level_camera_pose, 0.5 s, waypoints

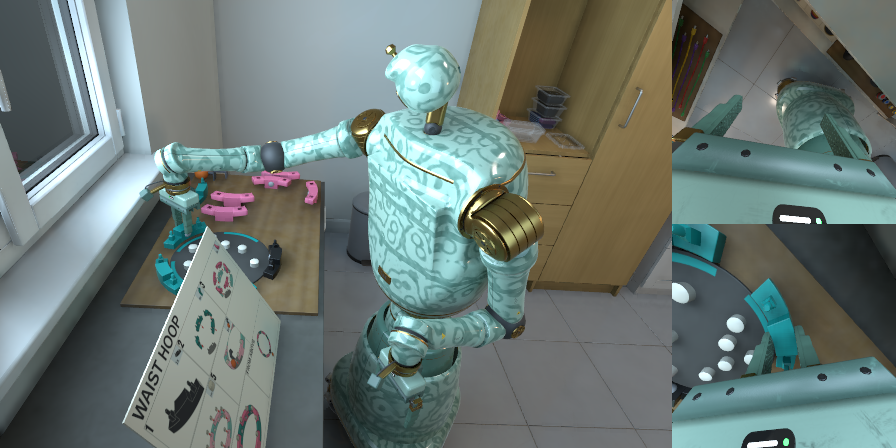R -378 697 1001, 1 100 0, -82 0 57, 30. L 204 841 580, 0 100 0, -45 0 89, 110. Base. Camera 1533, 5 54 84, 100 -8 0
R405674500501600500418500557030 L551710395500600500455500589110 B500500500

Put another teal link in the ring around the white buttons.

R406676500500600499418501557000
